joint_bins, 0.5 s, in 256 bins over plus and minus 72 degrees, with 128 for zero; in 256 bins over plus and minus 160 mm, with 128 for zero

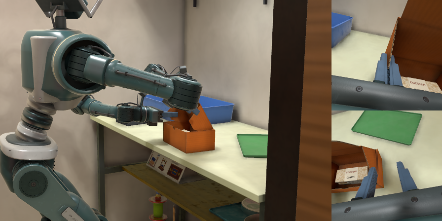R joints 73 41 -84 132 27 -90 82, 464 -110 909, 76 5 -65, 8 -100 3, 39. L joints 30 37 -70 118 -45 -72 87, 500 124 851, 100 1 -8, 1 -100 0, 1. Torso joints 320. Base. Camera -309 -1651 1231, 39 90 -18, 92 -40 0

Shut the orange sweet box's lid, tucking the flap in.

143 138 137 114 173 148 76 98 128 128 128 128 128 128 128 6 128 128 128 128
